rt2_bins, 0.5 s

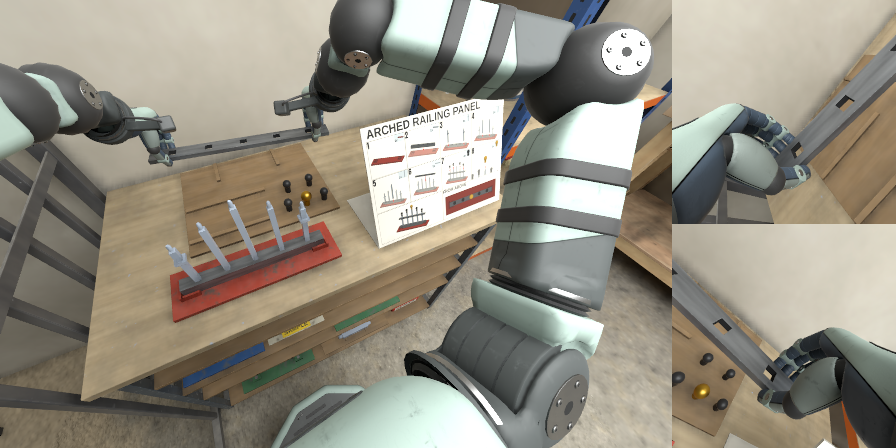R 558 -239 280, 16 2 -99, 96 -23 15, 25, tips 13 19 104, 17 57 105, 4 57 105, -10 57 102. L 626 30 279, 13 -9 -99, -96 24 -15, 25, tips 13 -19 104, 18 -56 105, 3 -57 105, -10 -57 102. Base. Head -30 52. Camera 120 -39 575, 54 -31 -78, -50 -86 0

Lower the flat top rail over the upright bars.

0 129 128 128 128 128 128 222 128 128 128 128 128 128 128 128 128 128 128 128 129 128 128 128 128 128 221 128 128 128 128 128 128 128 128 128 128 128 128 110 126 134 128 128
